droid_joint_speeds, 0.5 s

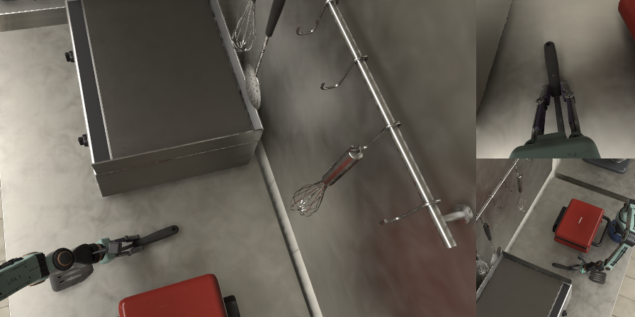R joints -54 65 -14 105 36 4 80, 408 128 18, 61 -45 -66, -59 -81 0, 19. Camera 302 -80 1027, 41 9 -91, 47 -87 13

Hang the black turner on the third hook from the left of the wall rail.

[-0.03, -0.51, -0.16, 0.19, -0.08, 0.14, -0.34, 1.00]
